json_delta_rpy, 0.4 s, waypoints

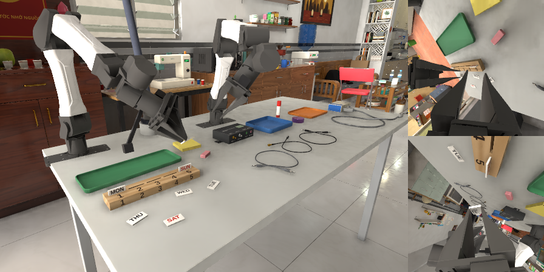R 399 -90 886, 32 76 -57, -82 -8 -57, 19. L 368 62 928, -12 -64 -76, 56 58 -58, 28. Camera 945 -405 1114, -77 55 -33, 58 81 -1

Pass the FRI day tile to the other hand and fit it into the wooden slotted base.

{"right": {"position": {"x": -53.8, "y": 24.4, "z": 12.3}, "rotation": {"roll": -2.6, "pitch": -8.9, "yaw": 13.7}, "grip": 0.12}, "left": {"position": {"x": -14.1, "y": -51.9, "z": -1.2}, "rotation": {"roll": -8.9, "pitch": -1.5, "yaw": -6.6}}}
